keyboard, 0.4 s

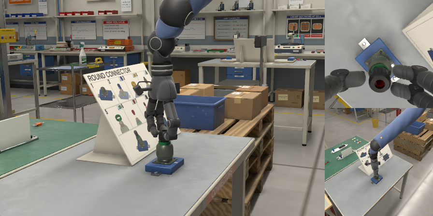R 0 305 1164, 1 100 -1, -38 1 92, 39, tips 0 -31 159, 15 30 160, -15 30 160. Camera 1246, 0 19 98, 100 2 0

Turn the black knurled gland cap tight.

> w1 q7
